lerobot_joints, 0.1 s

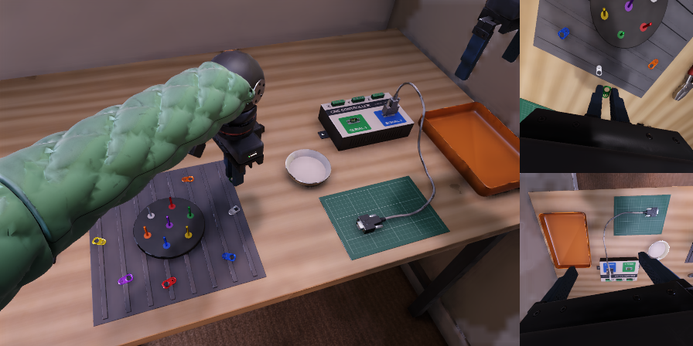R joints 15 38 -6 109 43 -116 18, 676 -453 287, 0 0 -100, 0 100 0, 110. L joints 56 16 -84 73 59 -77 -28, 800 -46 84, 0 0 -100, 100 6 0, 14. Torso joints 945. Camera 399 159 622, 54 -35 -76, -49 -87 5
{"right_j1.pos": 15.3, "right_j2.pos": 37.9, "right_j3.pos": -6.3, "right_j4.pos": 109.1, "right_j5.pos": 43.2, "right_j6.pos": -115.5, "right_j7.pos": 18.3, "right_grip.pos": 100, "left_j1.pos": 56.3, "left_j2.pos": 15.9, "left_j3.pos": -83.6, "left_j4.pos": 73.4, "left_j5.pos": 59.4, "left_j6.pos": -77.5, "left_j7.pos": -27.8, "left_grip.pos": 13, "t1.pos": 945.3}

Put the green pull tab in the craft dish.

{"right_j1.pos": 15.3, "right_j2.pos": 37.9, "right_j3.pos": -6.2, "right_j4.pos": 109.4, "right_j5.pos": 43.2, "right_j6.pos": -115.7, "right_j7.pos": 18.4, "right_grip.pos": 100, "left_j1.pos": 56.6, "left_j2.pos": 11.0, "left_j3.pos": -84.0, "left_j4.pos": 69.9, "left_j5.pos": 58.7, "left_j6.pos": -77.9, "left_j7.pos": -26.3, "left_grip.pos": 10, "t1.pos": 944.8}
